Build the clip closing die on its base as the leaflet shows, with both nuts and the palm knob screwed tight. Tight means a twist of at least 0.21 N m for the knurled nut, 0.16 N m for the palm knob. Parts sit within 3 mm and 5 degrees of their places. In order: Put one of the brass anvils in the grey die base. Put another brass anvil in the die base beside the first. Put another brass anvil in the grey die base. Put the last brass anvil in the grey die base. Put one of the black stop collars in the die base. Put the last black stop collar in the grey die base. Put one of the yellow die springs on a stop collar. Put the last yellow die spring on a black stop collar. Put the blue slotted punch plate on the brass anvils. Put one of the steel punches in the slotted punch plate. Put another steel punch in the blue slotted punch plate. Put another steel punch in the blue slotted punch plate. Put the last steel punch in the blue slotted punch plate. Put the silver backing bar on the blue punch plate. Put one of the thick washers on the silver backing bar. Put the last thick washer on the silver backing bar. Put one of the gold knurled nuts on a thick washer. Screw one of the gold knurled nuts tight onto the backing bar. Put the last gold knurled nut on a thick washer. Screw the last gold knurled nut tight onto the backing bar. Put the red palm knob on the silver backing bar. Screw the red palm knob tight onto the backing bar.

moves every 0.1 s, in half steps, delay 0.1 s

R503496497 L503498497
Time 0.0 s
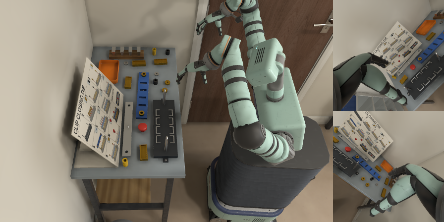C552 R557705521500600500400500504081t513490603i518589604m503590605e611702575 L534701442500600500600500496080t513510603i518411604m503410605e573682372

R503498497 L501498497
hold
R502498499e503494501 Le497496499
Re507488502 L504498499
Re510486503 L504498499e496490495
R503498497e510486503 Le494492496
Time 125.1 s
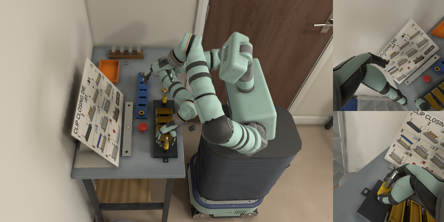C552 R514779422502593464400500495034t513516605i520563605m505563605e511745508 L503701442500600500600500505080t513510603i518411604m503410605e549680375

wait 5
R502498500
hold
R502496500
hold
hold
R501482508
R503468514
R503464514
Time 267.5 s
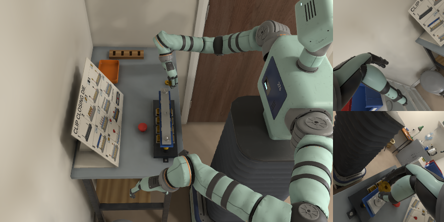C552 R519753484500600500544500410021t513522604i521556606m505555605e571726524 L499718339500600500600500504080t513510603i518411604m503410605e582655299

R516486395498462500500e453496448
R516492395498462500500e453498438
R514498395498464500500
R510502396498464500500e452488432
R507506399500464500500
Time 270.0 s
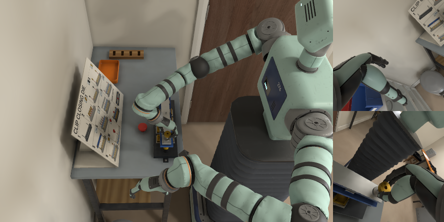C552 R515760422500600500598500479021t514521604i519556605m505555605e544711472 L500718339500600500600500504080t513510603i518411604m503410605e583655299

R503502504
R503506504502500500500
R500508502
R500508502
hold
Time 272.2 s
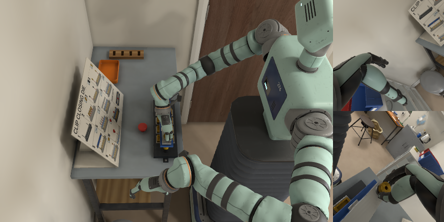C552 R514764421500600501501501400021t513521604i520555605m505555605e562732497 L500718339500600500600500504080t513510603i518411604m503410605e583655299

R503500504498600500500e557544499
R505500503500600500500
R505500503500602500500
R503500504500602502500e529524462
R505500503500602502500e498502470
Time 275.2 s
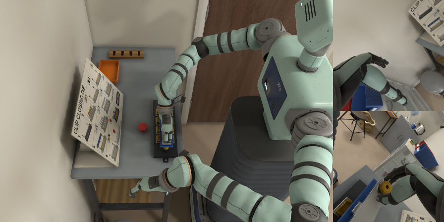C552 R514764422499600502526502404036t513515605i520563606m505564606e546711501 L500718339500600500600500504080t513510603i518411604m503410605e583655299

R502494500500392498500
R504496499500390498500
R504496499500398498500
R502494500500436500500
hold
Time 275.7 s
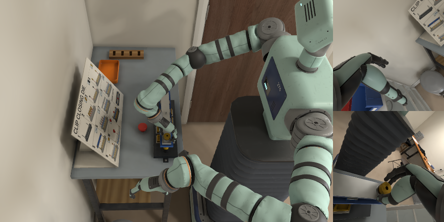C552 R514764422501600499594499466036t513515605i520563606m505564606e541705477 L499718339500600500600500504080t513510603i518411604m503410605e583655299

hold
hold
hold
Rt500504500i500496500m501497500
R504498499t500506500i500494500m501494500
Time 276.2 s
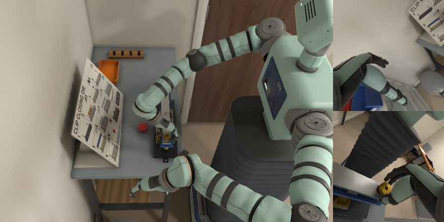C552 R514764422500600500595500470036t513515605i520563606m505563606e541705476 L500718339500600500600500504080t513510603i518411604m503410605e583655299

Rt500507500i500494500
Rt500506500i500494500m500494500
R502496502500502500500t500501500i500494500m500494500
Rt500502499i500498499m500499499
R502498502500506500500t500510497i499496498m499497498
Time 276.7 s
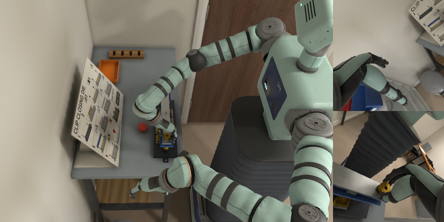C552 R514764421500600500595500469024t513519605i521556606m506556606e541705476 L500718339500600500600500504080t513510603i518411604m503410605e583655299

R502498502500520500500t501517495i499493498m499494497
R503496504500554502500t502521494i498491498m499492497
R503496504500588502500
R505496503500604500500
R505496503498606500500i499490497
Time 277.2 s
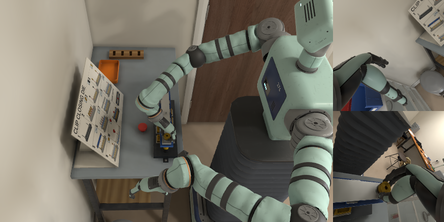C552 R514764421500600502569501428021t512522604i520556606m505555605e543710493 L499718339500600500600500504080t513510603i518411604m503410605e583655299

R503496504498606500500
R502498502498608500500
R504498501498608500500
R505498503498606500500e529524533
R504498501500606502500t506518494
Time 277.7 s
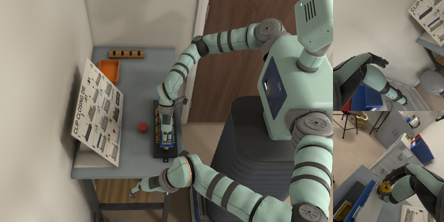C552 R514764421501600501475501403021t510522604i521555605m505556605e551714510 L500718339500600500600500504080t513510603i518411604m503410605e583655299

R504496501500606502500
R504496501498608502500
R504498501498608502500
R504496499500608502500
R504496499502608502500
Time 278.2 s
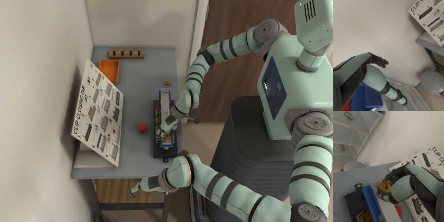C552 R514764422501600499405501469021t512523604i521556606m505556605e560730498 L499718339500600500600500504080t513510603i518411604m503410605e583655299

R502496500502608502500
R502496500504600501500
R504496499504562501500
R504496501502522502500
R504496501502504502500t504517495i497489496
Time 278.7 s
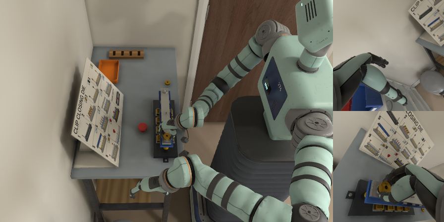C552 R514764421501600500411501546021t512522604i521556606m505556605e572740473 L500718339500600500600500504080t513510603i518411604m503410605e582655299

hold
hold
Rt503513497i499491498m500495498
Rt501504499i500497499m500498499
R502496502500496500500t500499500i501500500m500501500
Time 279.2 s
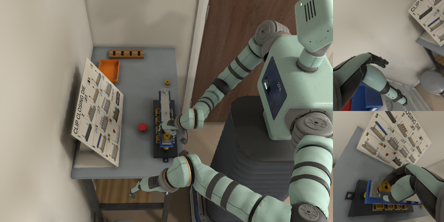C552 R514764422500600501411500546022t513522604i520557605m504556605e572740473 L499718339500600500600500504080t513510603i518411604m503410605e582655299

R502496502500486500500t500499500i500501500m500501500
R502496502498450500500t500498500i500501500m500502500
R500498502498412500500t500498500i499502500m500502500
R500498502500394498500t500494500i499505500m500505500
R503498504500390498500t500495500m501505500e436428612
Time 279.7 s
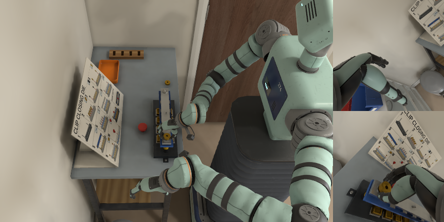C552 R514764421499600501400499501028t513519604i520560606m504559605e562733493 L500718339500600500600500504080t513510603i518411604m503410605e582655299

R503496504500392498500t500497500i500502500m501503500
R503496504499392496500
R502494502497390496500
R501496504497390496500
R497494505498392498500
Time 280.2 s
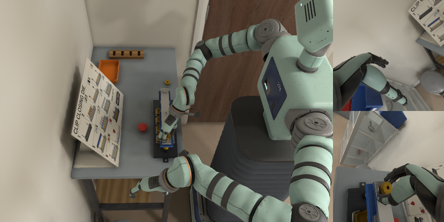C552 R515764421500600502448502414035t513516604i520563606m505563605e550713510 L500718339500600500600500504080t513510603i518411604m503410605e583655299

R496494503498394498500
R498494500498392498500e476488448
R500494500497390496500
R502496500497390496500
R504496499500392498500
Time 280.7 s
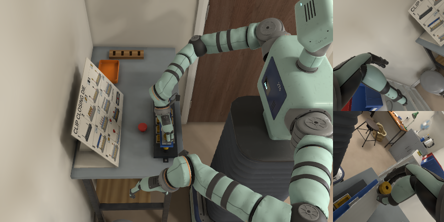C552 R514764422500600501546501411035t513516604i520563606m505563605e543708496 L499718339500600500600500504080t513510603i518411604m503410605e583655299

R504496499500392500500
R502496502500398500500
R502496502502436500500
R502496502502476500500
R503496504
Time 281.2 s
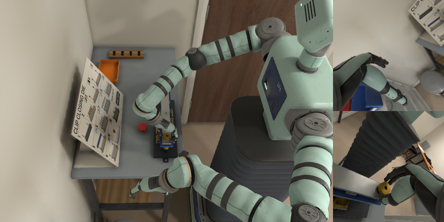C552 R514764421500600500595500470035t513516604i520563606m505563605e540704476 L499718339500600500600500504080t513510603i518411604m503410605e583655299

hold
Rt500503500i500496500m500497500
Rt500505500i500494500m500495500
R502496502i500494500m500495500
R503496504500502500500t500504500i500494500m500495500
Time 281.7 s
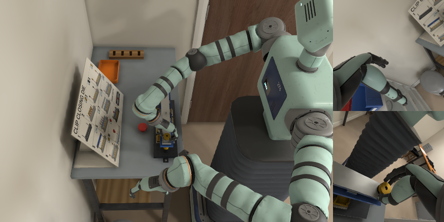C552 R514764421500600500596500471028t513519604i520559606m505560605e540703475 L500718339500600500600500504080t513510603i518411604m503410605e583655299

Rt500499500i500494500m500495500
Ri500499500m500495500
R503496504500502500500t500505499i499497499m500499499
R503496504500508500500t501513498i499494498m500497498
R501498504500520502500t502519495i499491497m500494497
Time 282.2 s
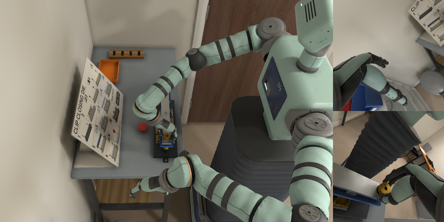C552 R515764422501600501595500469024t512519604i520555606m505556605e540704477 L500718339500600500600500504080t513510603i518411604m503410605e583655299

R501498504500554502500t502516496i499492498
R503496504500588500500t503516496i499491497m500493497
R503496504498604500500t503517496i498490497m499492497
R503498504498608500500i498489497e522514600
R503498504498608500500t504517495
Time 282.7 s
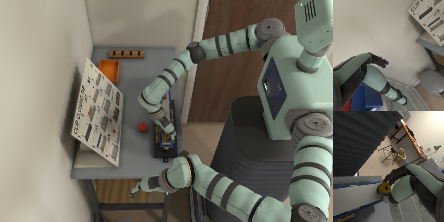C552 R514764422500600501554501416022t511521604i520555605m505556605e543708499 L500718339500600500600500504080t513510603i518411604m503410605e583655299

R503498504498608500500
R503498506498606500500e521502555
R505498505498606500500
R505498503500606502500
R505498503498608502500e532562488
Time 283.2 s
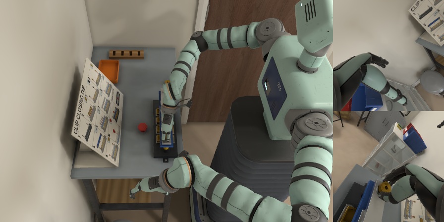C552 R514764422501600502457502410021t512522604i520556606m505557605e549711511 L499718339500600500600500504080t513510603i518411604m503410605e583655299

R503498504498610502500
R503498504500610502500
R505498503500608502500
R502498502500608502500
R502498502502608502500
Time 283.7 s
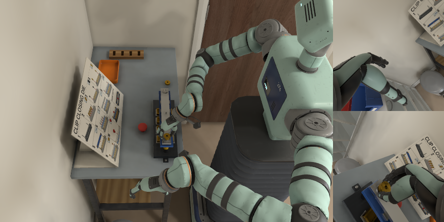C552 R514764422501600499401501489021t513522604i521556606m505556605e559730494 L499718339500600500600500504080t513510603i518411604m503410605e583655299

R505496503502600502500
R505498503504562501500
R505498503504524501500
hold
hold
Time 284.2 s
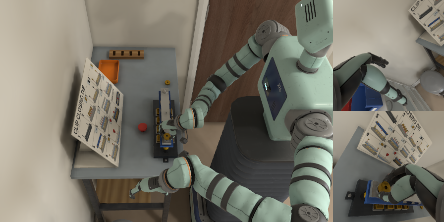C552 R514764422501600500411500547021t513522604i521556606m504555605e568738476 L499718339500600500600500504080t513510603i518411604m503410605e582655299

Rt501512497i498490497m500495498
R503496504500498500500t500504499i499497499m500498499
R503496504500494500500t500499500i500501500m500501500
R502498502500486500500t500499500i500501500m500501500
R502498502500450500500t499499500i500502500m500502500e458470565
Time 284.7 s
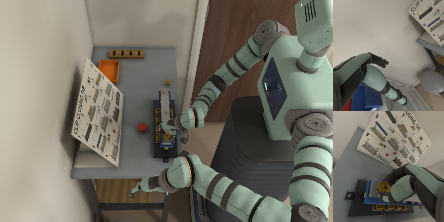C552 R514764422500600500410500543024t514520604i521557606m504556605e567737478 L500718339500600500600500504080t513510603i518411604m503410605e582655299

R502496502500412500500t499498500i500502500m500502500
R503496504500394498500t500495500i500506500m500506500
R503498504498390498500t500496500i499506499m501506500
R502496502498390498500i499503499m501504500
R502494502500390498500t499499500
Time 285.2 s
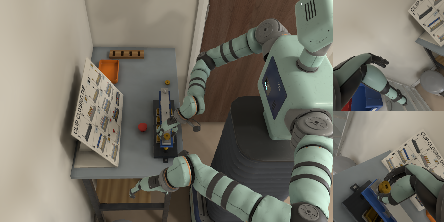C552 R515764422500600501408500460035t513516604i520564606m505563605e554721505 L499718339500600500600500504080t513510603i518411604m503410605e582655299

R502496502499390496500i500499500
R501496504497392496500
R497494505495392497500
R496494503498394498500
R498494498498392498500
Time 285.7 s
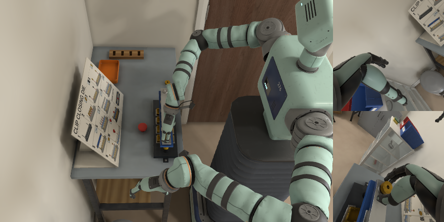C552 R515764422500600502487502401035t513515604i520563605m505564605e545704509 L500718339500600500600500504080t513510603i518411604m503410605e582655299

R502494498497390496500
R502494498498390498500
R504496499498390498500
R504496499500390498500
R502494500500398500500
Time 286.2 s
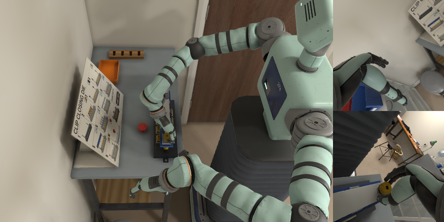C552 R514764422500600500578500438035t513515604i520563605m505564605e540703485 L499718339500600500600500504080t513510603i518411604m503410605e583655299

R502494500500436500500
R504496501
R505496503502496502500
hold
Rt500502500i500497500m500497500
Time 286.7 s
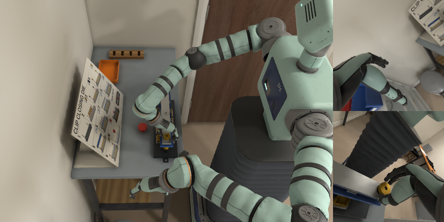C552 R514764422500600500596500472035t513515604i520563605m505564605e539702476 L500718339500600500600500504080t513510603i518411604m503410605e582655299

R502498502t500505500i500495500m500495500
Ri500495500
Rt500504500i500495500m500495500
R502498502500502500500t500504500i500495500m500495500
Rt500499500i500495500m500495500
